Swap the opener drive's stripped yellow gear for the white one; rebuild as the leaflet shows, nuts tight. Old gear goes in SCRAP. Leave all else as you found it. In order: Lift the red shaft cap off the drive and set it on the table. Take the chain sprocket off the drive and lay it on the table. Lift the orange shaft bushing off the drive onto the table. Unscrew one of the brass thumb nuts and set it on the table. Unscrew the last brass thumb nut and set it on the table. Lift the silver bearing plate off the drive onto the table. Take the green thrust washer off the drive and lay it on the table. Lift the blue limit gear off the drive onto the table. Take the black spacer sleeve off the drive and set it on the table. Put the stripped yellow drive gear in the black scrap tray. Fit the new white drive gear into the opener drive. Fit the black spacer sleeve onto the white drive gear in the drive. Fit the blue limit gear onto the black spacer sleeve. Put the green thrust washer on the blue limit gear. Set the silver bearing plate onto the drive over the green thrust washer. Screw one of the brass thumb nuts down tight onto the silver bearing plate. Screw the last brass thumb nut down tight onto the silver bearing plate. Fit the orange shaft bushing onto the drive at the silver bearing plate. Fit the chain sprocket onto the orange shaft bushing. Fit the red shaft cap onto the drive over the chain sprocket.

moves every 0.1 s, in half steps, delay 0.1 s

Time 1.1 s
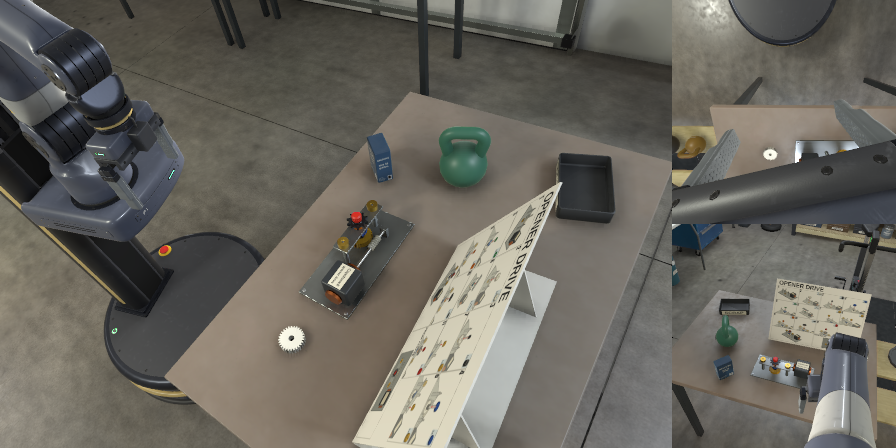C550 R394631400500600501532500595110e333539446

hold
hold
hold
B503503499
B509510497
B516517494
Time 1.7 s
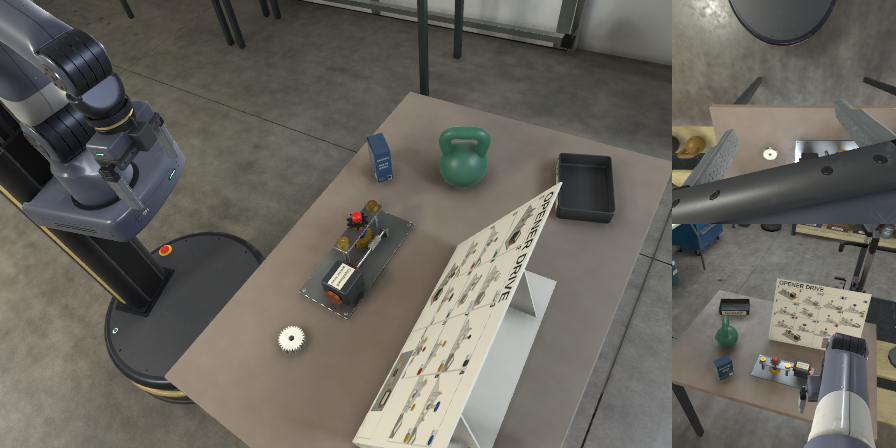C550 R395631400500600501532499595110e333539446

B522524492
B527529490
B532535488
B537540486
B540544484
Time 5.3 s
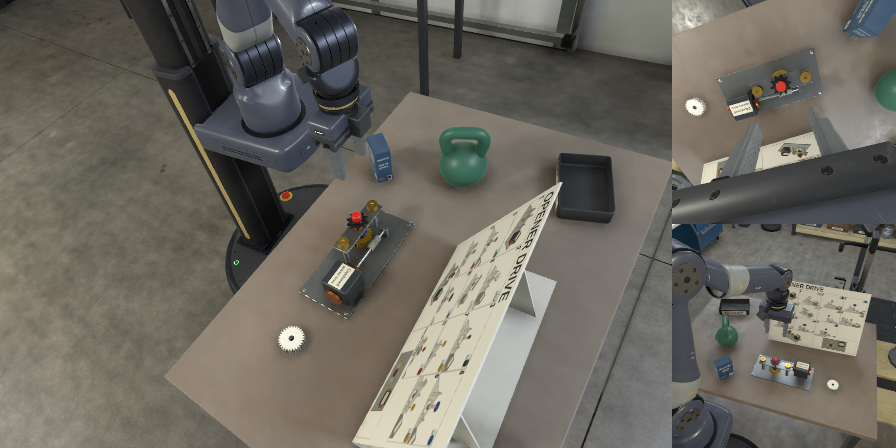C550 R479640404500600500559500581050e441542469

hold
R494514499
R490534501
R490558501
R494574501
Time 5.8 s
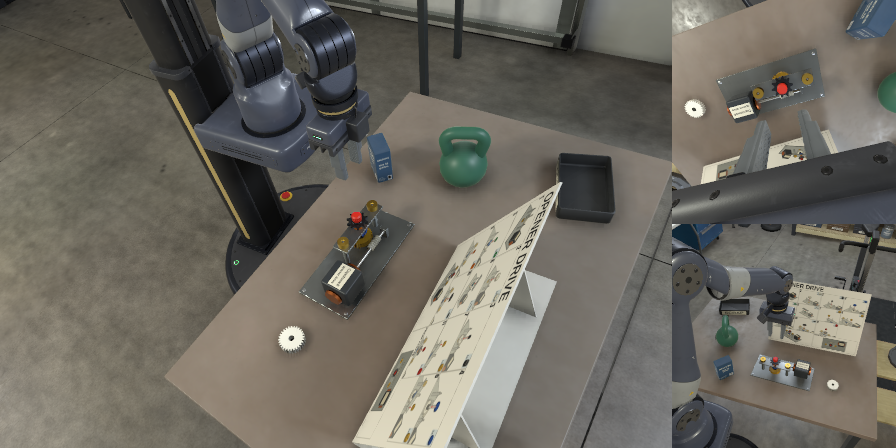C550 R478643404500600500559500581034e442543468

R496582500
R498578500
R498568500
R498558502
R500534502
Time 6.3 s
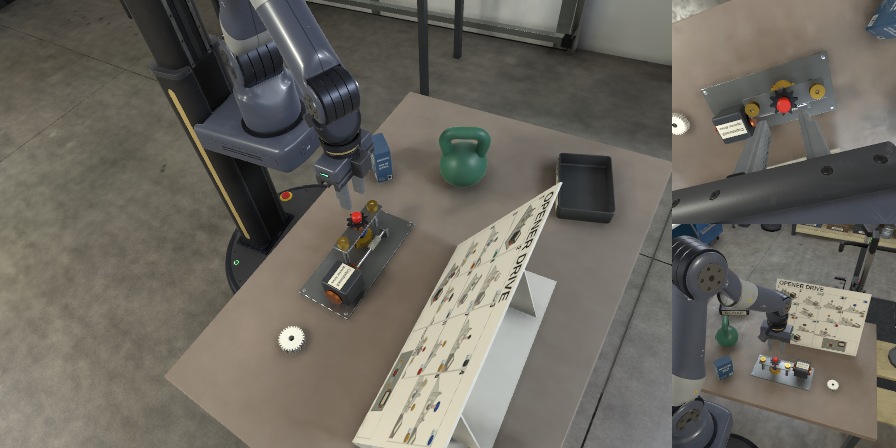C550 R477663404500600500559500581034e447547458

hold
R500498500
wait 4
R498498500
hold
hold
hold
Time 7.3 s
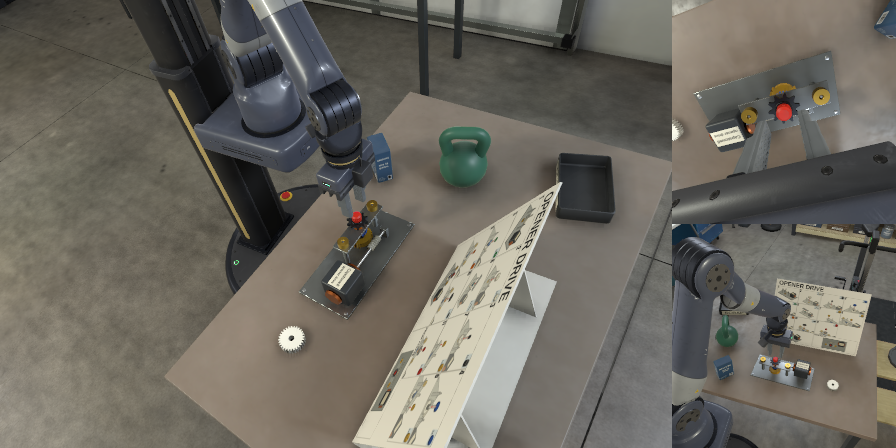C550 R477668404500600500559500581034e448548455

R500514500500500500497
R500530500
R498536500
R498532500
R498522502
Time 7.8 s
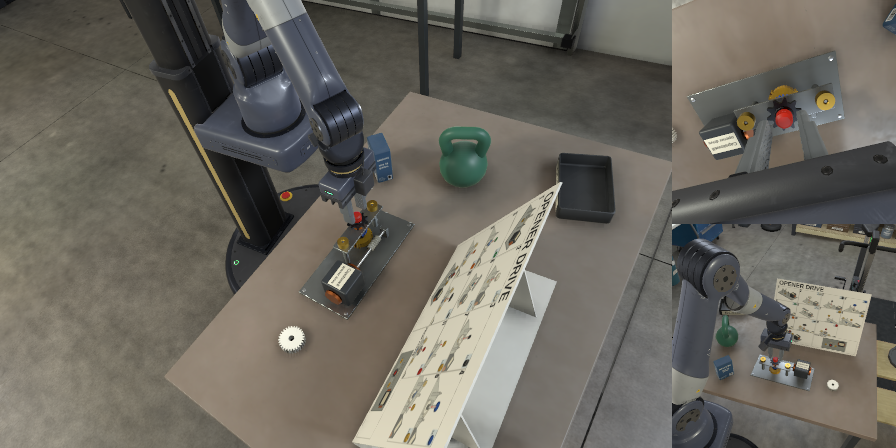C550 R477673404500600500559500581031e450550452

R500508502
hold
R500500500500500500469
hold
hold
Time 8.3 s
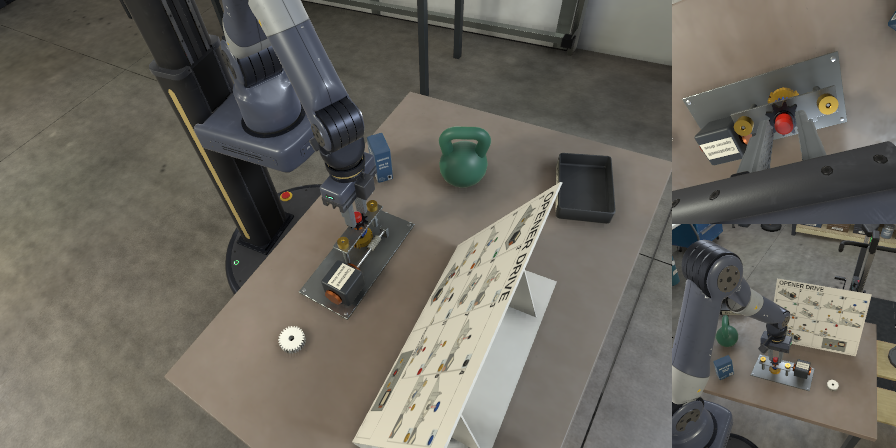C550 R477676404500600500559500581024e451551450

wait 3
R498496500
R498492500
R498486500
R498482500
R498480502
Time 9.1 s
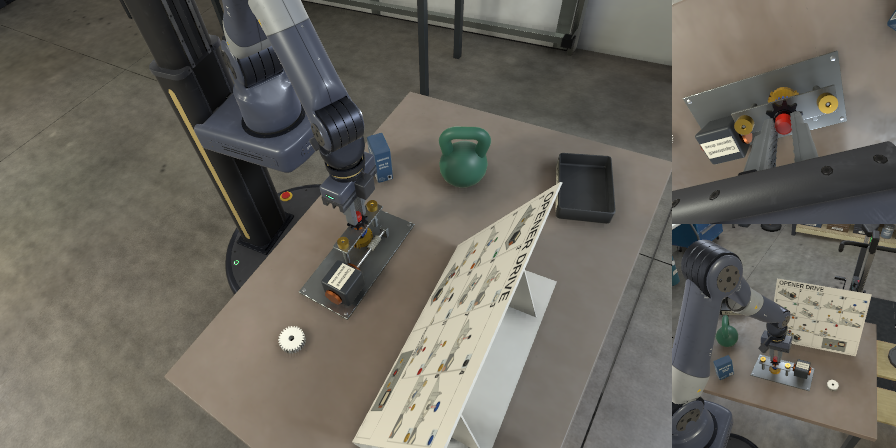C550 R477674404500600500559500581019e451551450

R500486502
R500488500
R500488500
hold
hold
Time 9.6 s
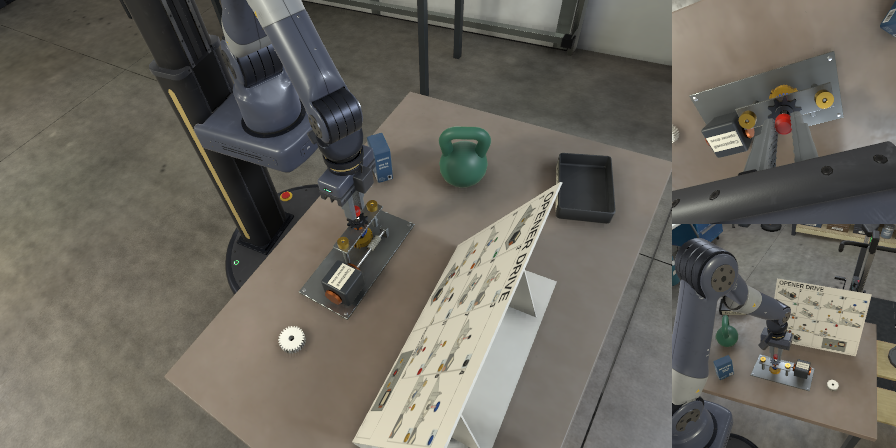C550 R477671404500600500559500581019e450550453

hold
R515494492
R532494482
R556504468
R575518459
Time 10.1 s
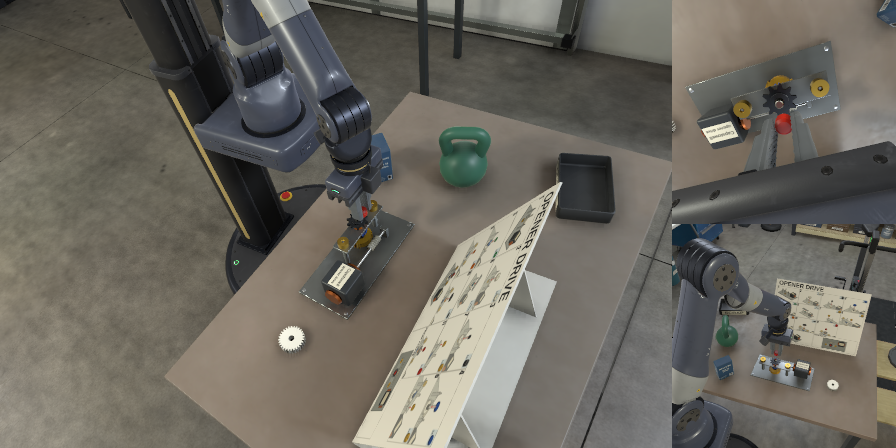C550 R482670402499600500559500581019e451550452

R580540455
R571560460
R550580472
R532590482
R513576492
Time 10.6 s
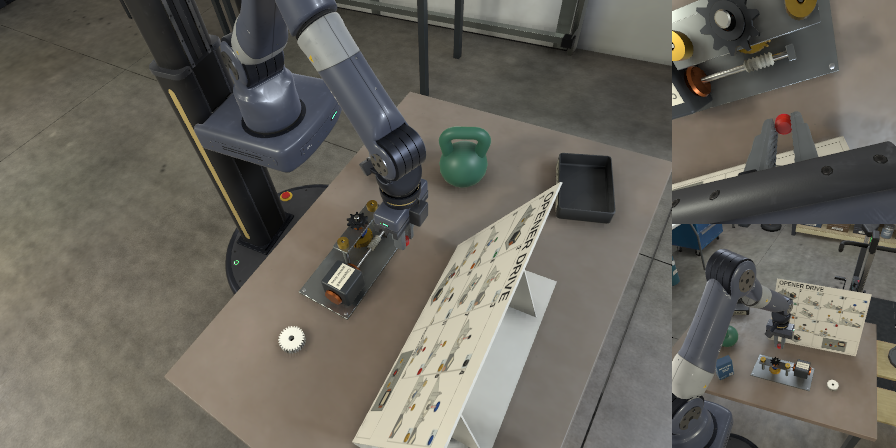C550 R499685392499600501558500581019e465564439

R502554498
R498530502
R498516502
R498510500
R498506500
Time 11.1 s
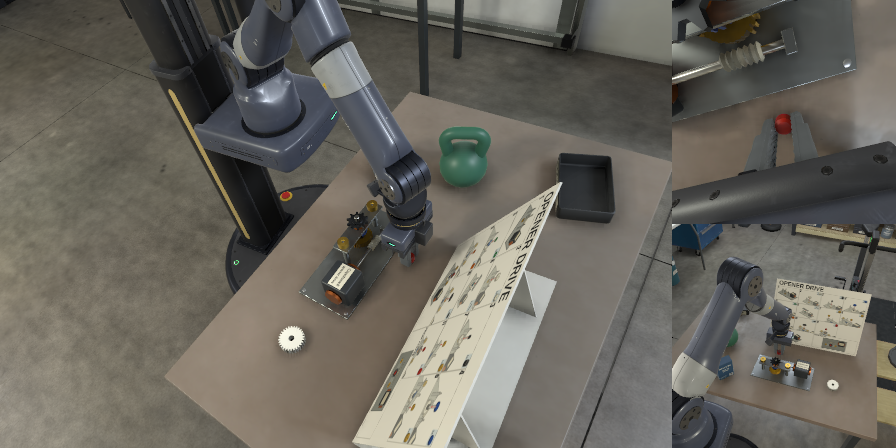C550 R500696391499600500559500581019e470572433

hold
R498502502
hold
hold
R498502502500500500511
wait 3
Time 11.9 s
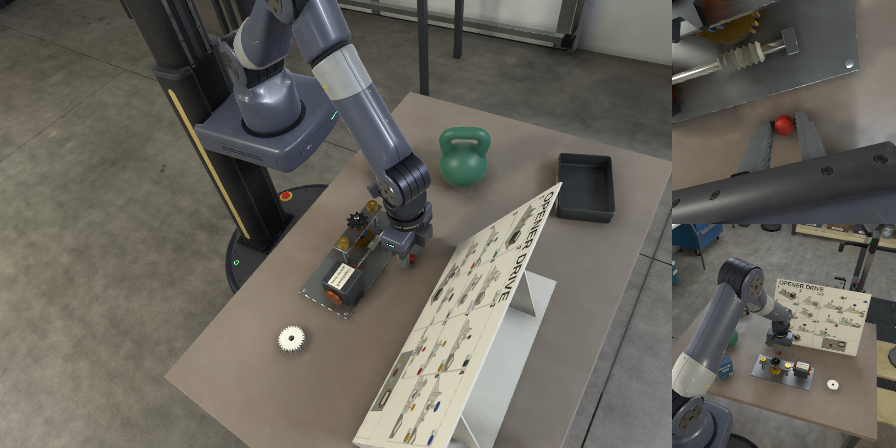C550 R500697391500600500559500581030e470572433

hold
R500498500
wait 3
R498480502
R498458502500500500506
R494432503
R485416508
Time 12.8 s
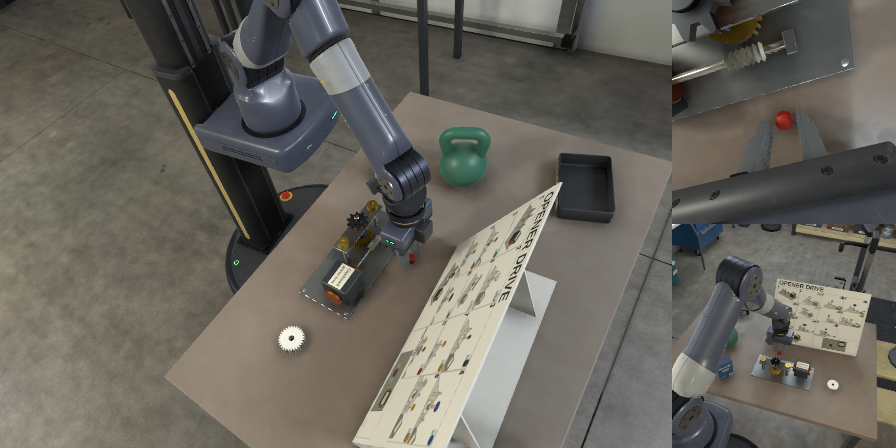C550 R500693391500600500559500581033e469570435

R465412520
R448422530
R431442540
R422464545
R427486542
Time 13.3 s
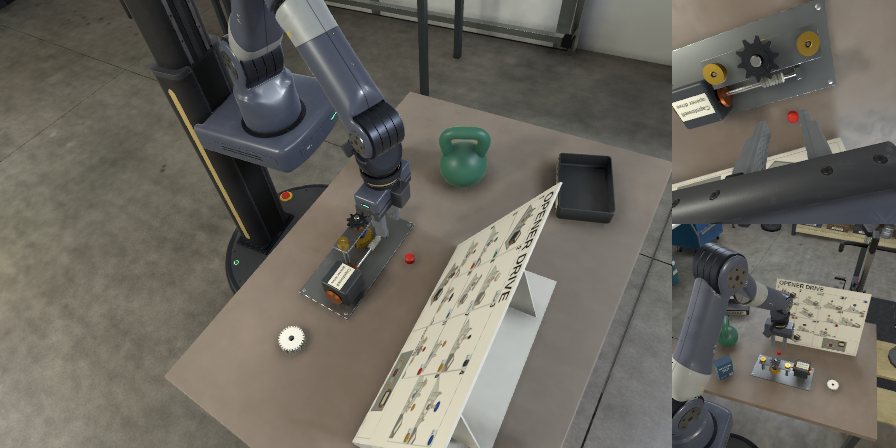C550 R490673397500600500559500581036e457555447

R440504533
R463524522
R485532508
R498528502
R500516500
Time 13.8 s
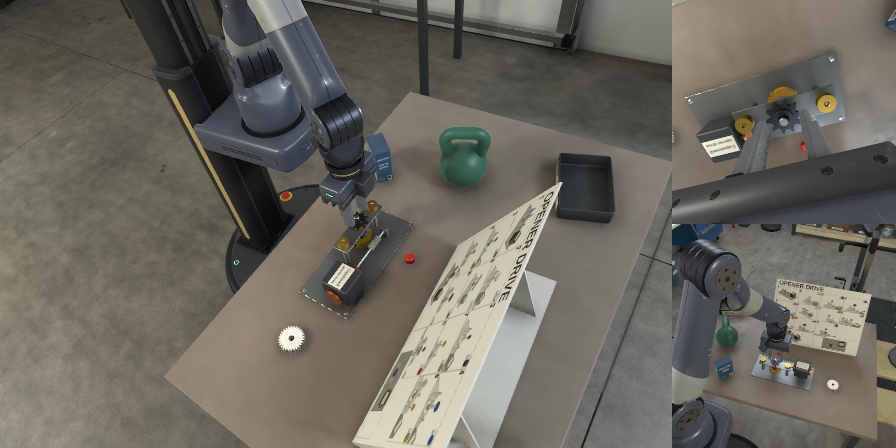C550 R477675404500600500559500581036e451551450

R500508500
R500504500
hold
R498502502500500500464
hold
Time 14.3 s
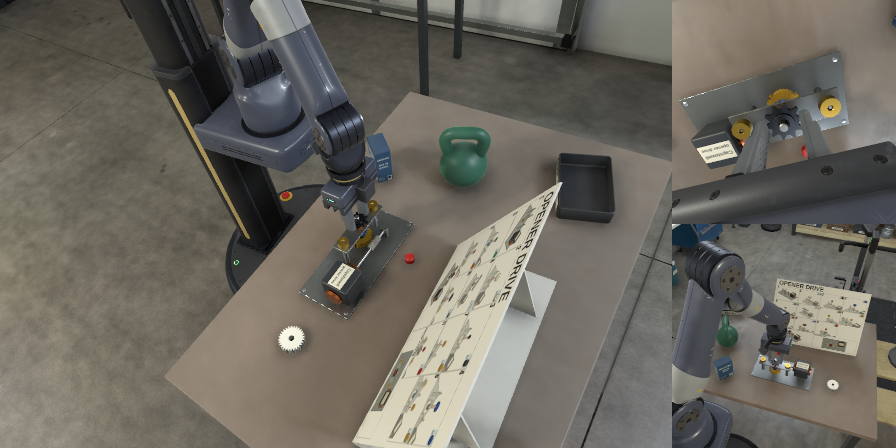C550 R477678404500600500559500581036e452552449

hold
hold
R500502500
hold
hold
R500478500
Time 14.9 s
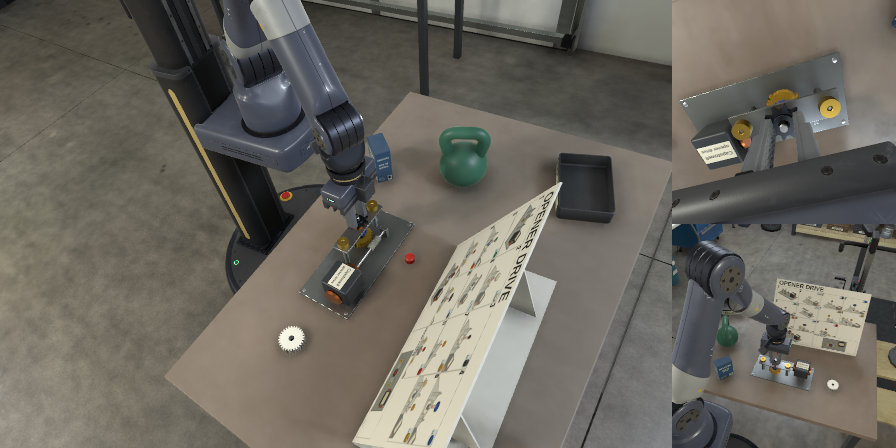C550 R477678404500600500559500581023e452552449

R500458500
R498466500
hold
R500498500
hold
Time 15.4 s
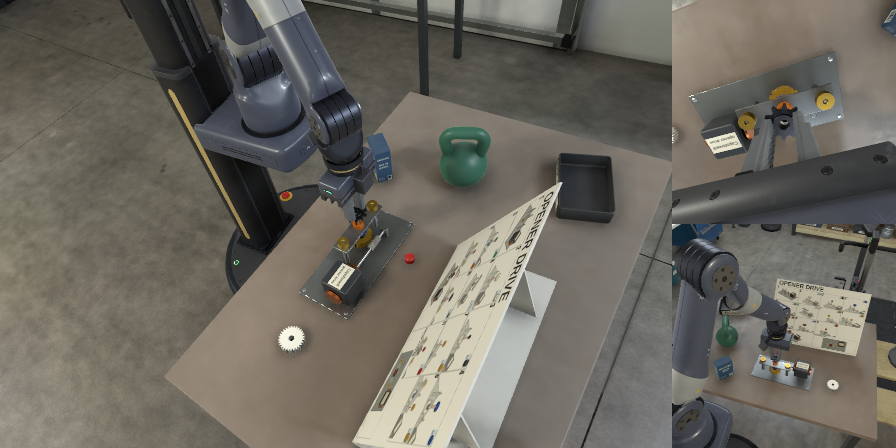C550 R477672404500600500559500581023e450550452

R502498500
R514494500
R534492498
R561498495
R579506493
R590516493
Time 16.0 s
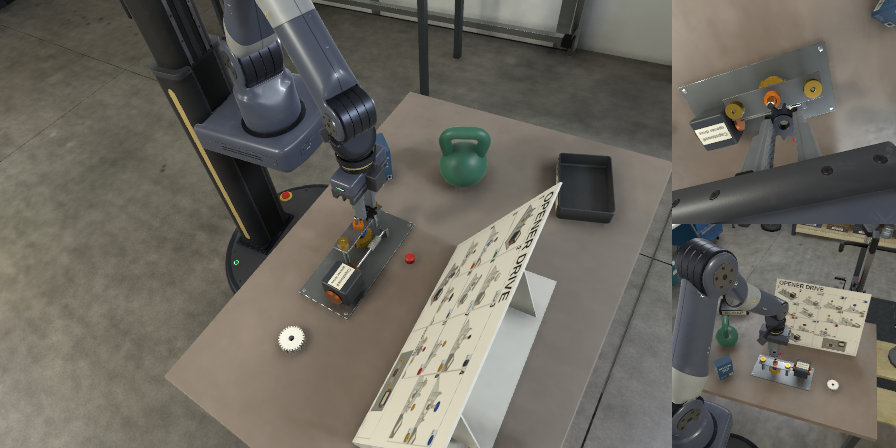C550 R484671404499600500559500581023e453551452

R590524493
R583540494500500498500
R573554495
R555570495
R533576496
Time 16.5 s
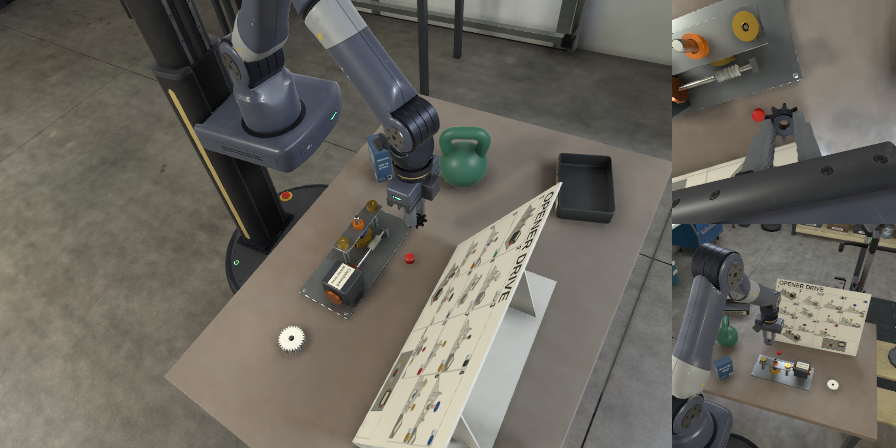C550 R507680402499600501559500581023e468561445

R516564500
R504544500
R498524500
R498512500
R498506502
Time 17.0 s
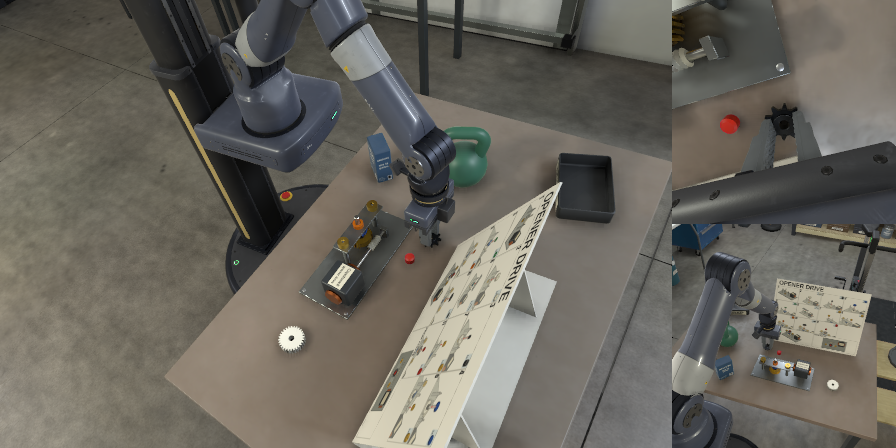C550 R512695401500600500559500581023e476571439

R498504502
R498504502
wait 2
R498502500
R498500500500500500511
hold
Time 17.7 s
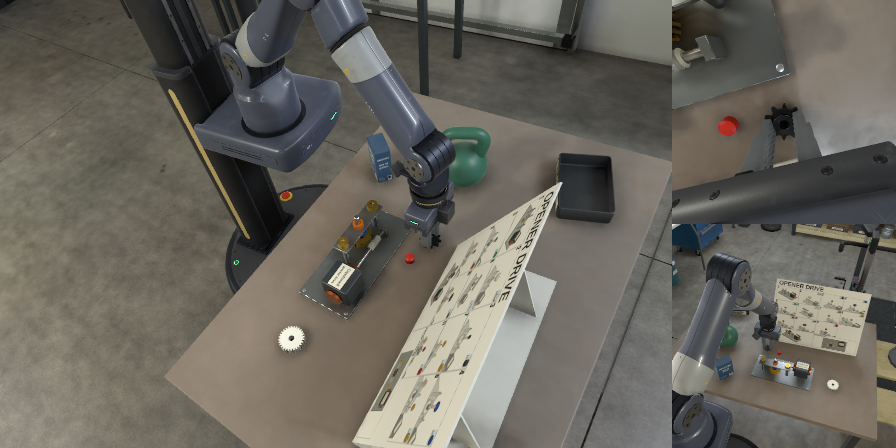C550 R512696401500600500559500581023e476571439

hold
R498500502
hold
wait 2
R498474500
R494446501
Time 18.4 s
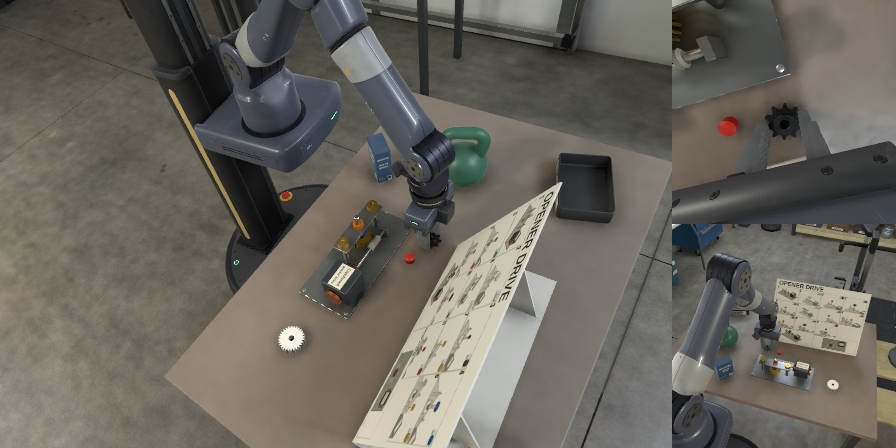C550 R512696401500600500559500581034e476571439

R477418503
R455408505
R429416506
R408438509
R394462509
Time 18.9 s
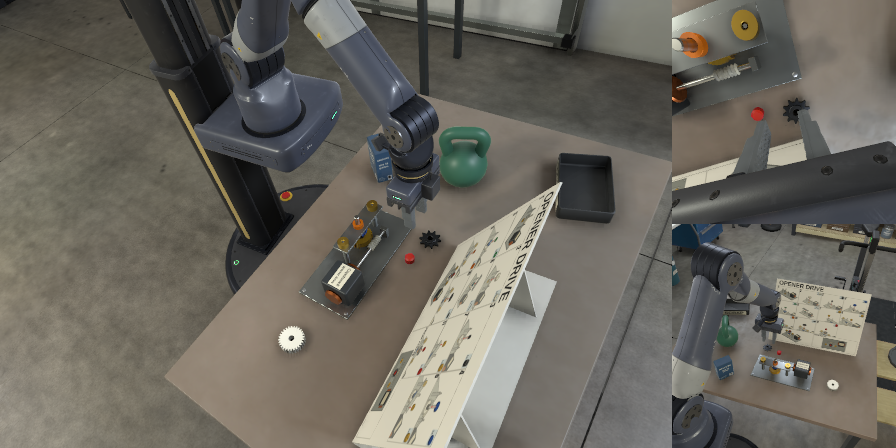C550 R503676402500600500559500581034e465558447

R392480509
R406502509
R431522506
R466542502
R488552501
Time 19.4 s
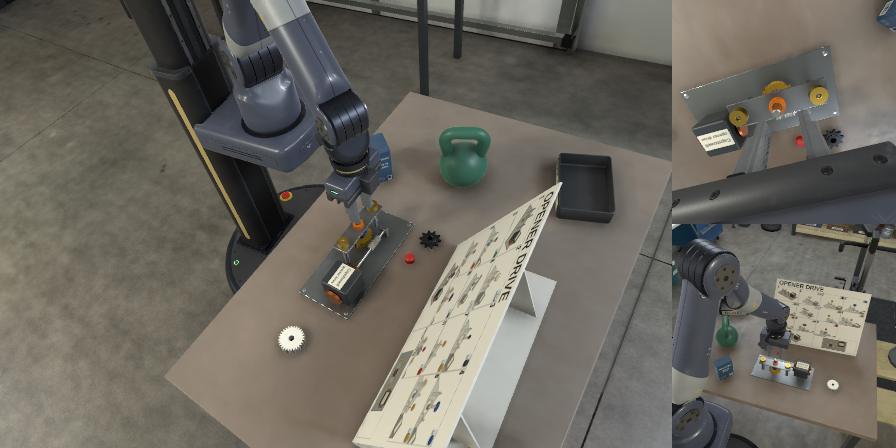C550 R478673404501600500559499581034e451551451

R500540502
R500518502
hold
hold
R500498500498500500466
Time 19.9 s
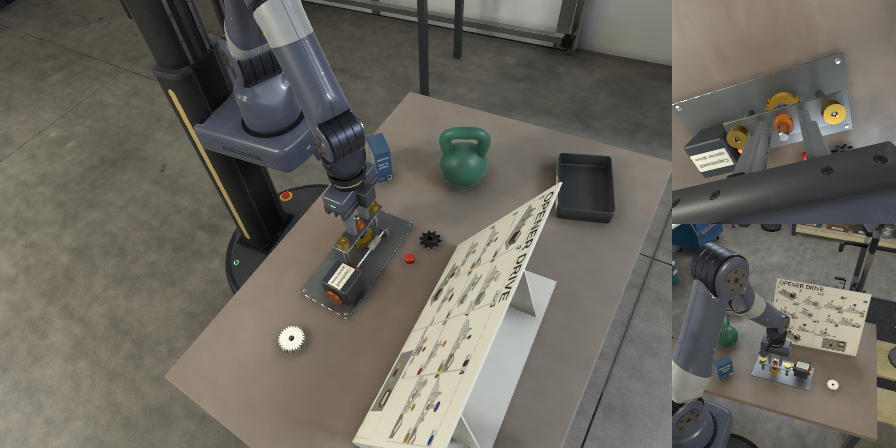C550 R477681404500600501559500581034e453554446

hold
hold
hold
hold
hold
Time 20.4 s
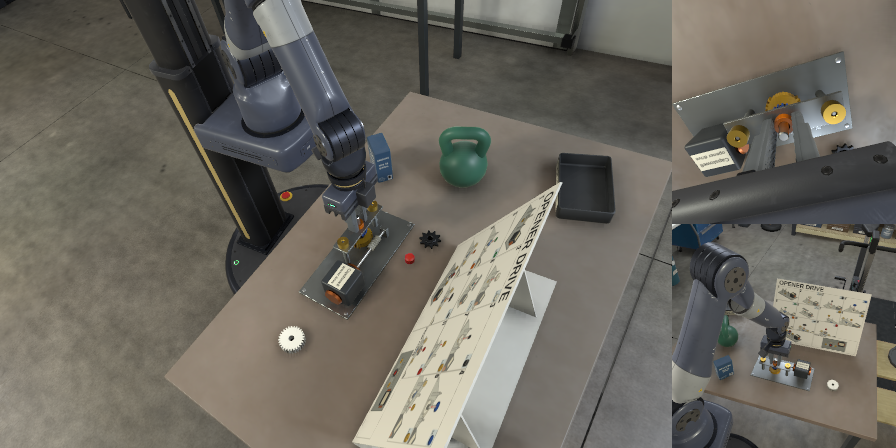C550 R477681404500600500559500581020e453554447

R500484500
R500466500
R500460500
R500464500
R500478500
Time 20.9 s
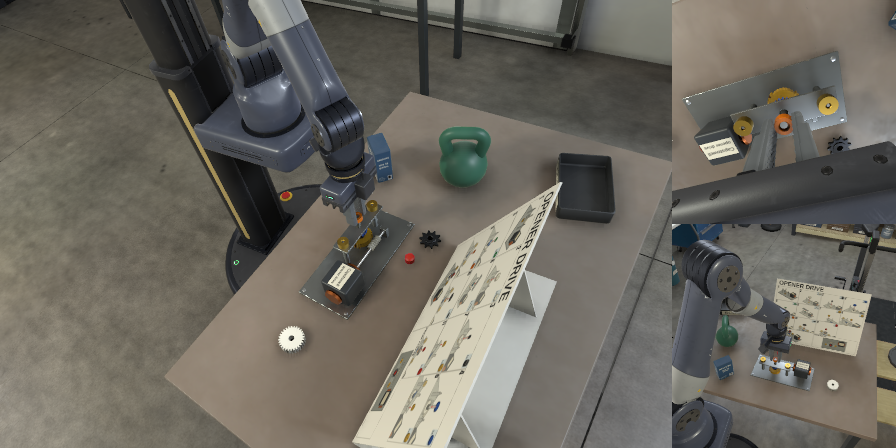C550 R477675404500600500559500581020e451551450

hold
R498500502
hold
hold
hold
R494496517502512500500
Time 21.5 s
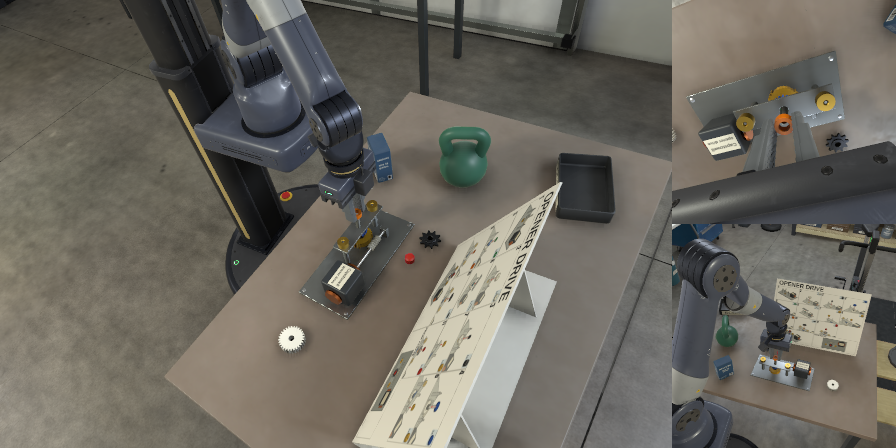C550 R477673404500600500559500581020e450550452

R486494535502524500500
R480498550500530500500
R477508560500534500500
R476518562500536500500
R477528558500536500500
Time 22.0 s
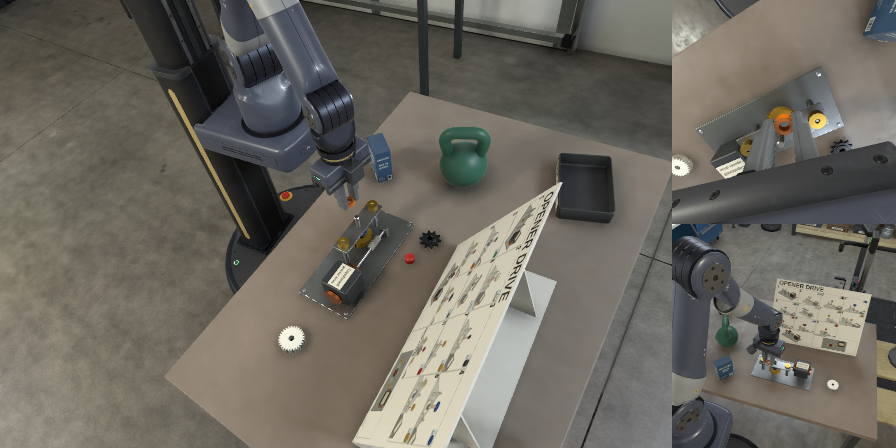C550 R473673414500600500574500567020e448547457

R480542550500538500500
R485552541500538500500
R488560529500536500500
R492564519500534498500
R497558510500526498500
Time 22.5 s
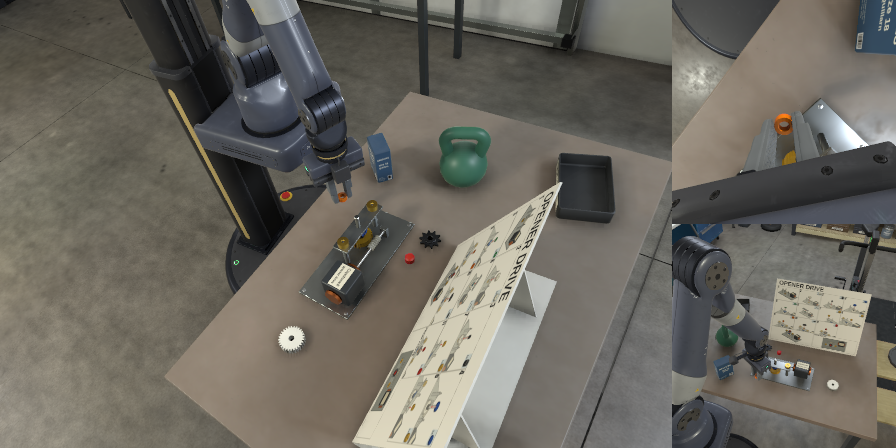C550 R468685427499600500593501537020e451549454

R498548504500516500500
R500530500500508500500
R500516500
R500508500
R498506500
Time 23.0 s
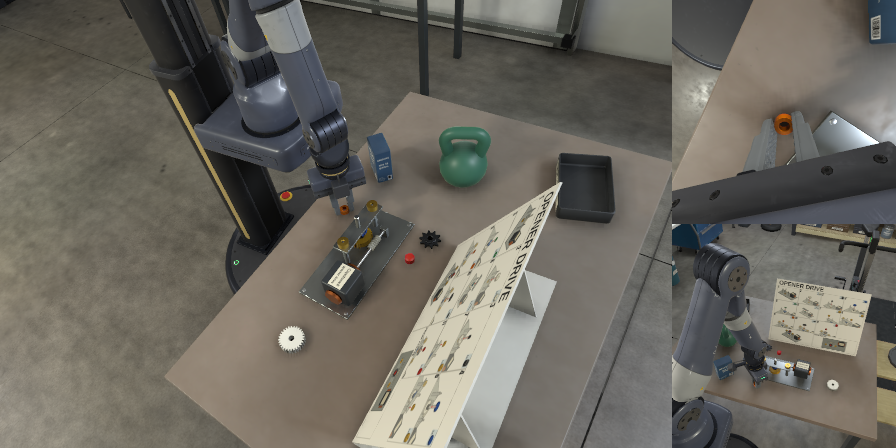C550 R468696428500600500597500523020e457556445

R500504500
hold
hold
R500502500
R500500500500498500511
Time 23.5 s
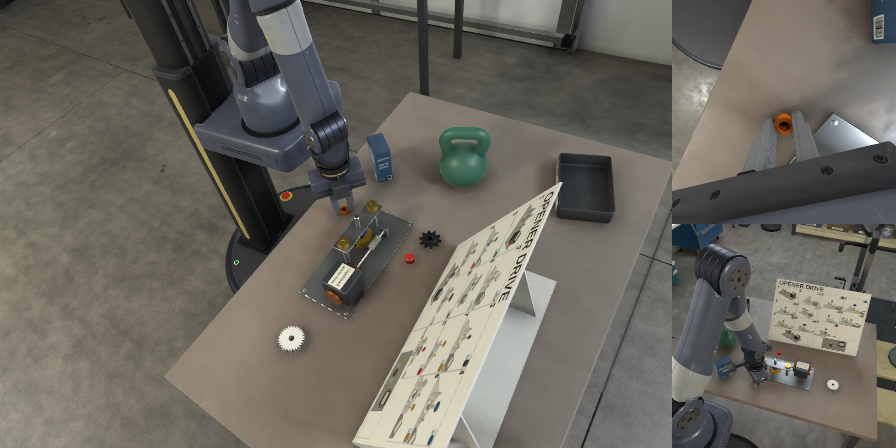C550 R468697428500600500597500523020e457556445

hold
hold
hold
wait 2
R498476500500506500500
R498452498500512500504
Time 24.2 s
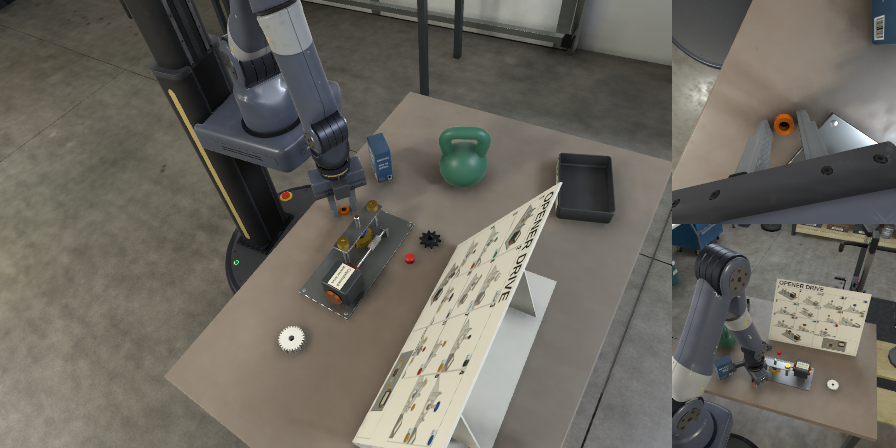C550 R468697428500600500597500524031e457556445

R499436492500524500500
R500434482500532500500
R500436468500538500500
R501446456500538500500
R501458444500538500500
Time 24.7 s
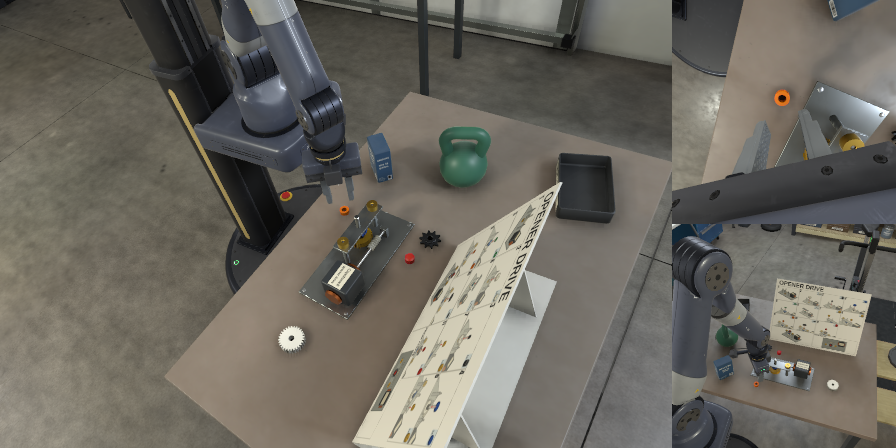C550 R468681424500600500600500501035e449548456

R501468438500536500500
R502478432500538500500
R502486430500538500500
R501492428500538500500
R500498432500536500500
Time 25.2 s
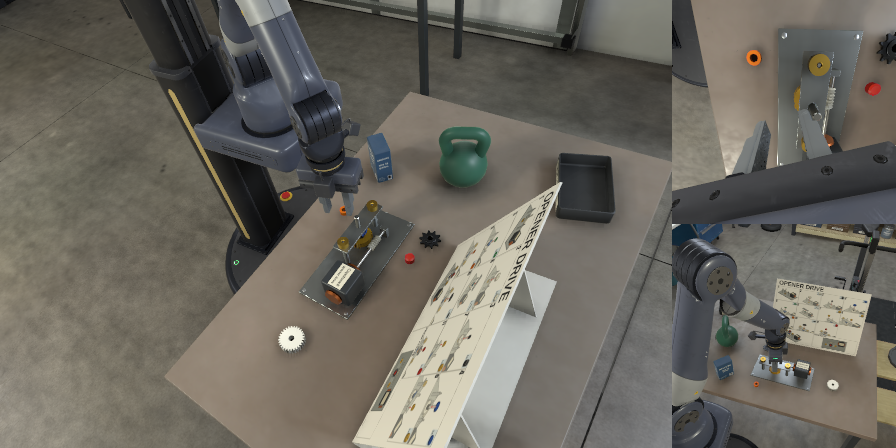C550 R469673406500600500594500466035e446549453

R500510446498532500500
R501520462498526500500
R500514480500514500500
R501504494500504500500
hold
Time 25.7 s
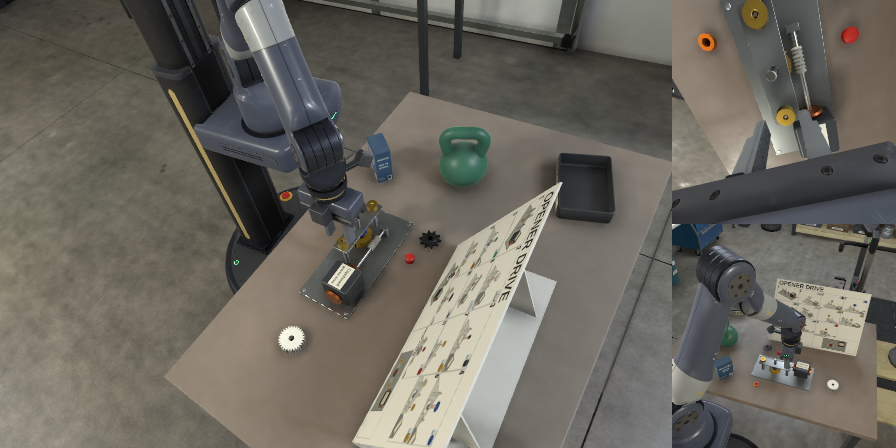C550 R469676394500600501582501443035e448554444

hold
hold
hold
R500518500
R500534500
R500530500
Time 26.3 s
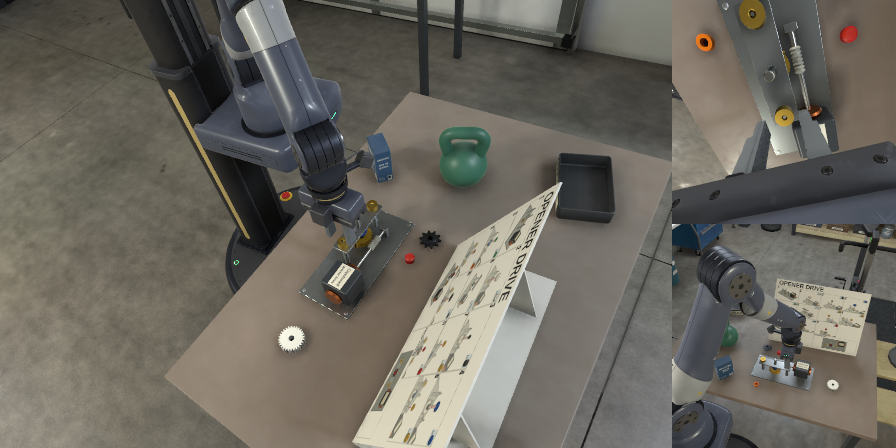C550 R469677394500600500582500443035e448554443

R500512500
hold
hold
R500500502500500500465
hold
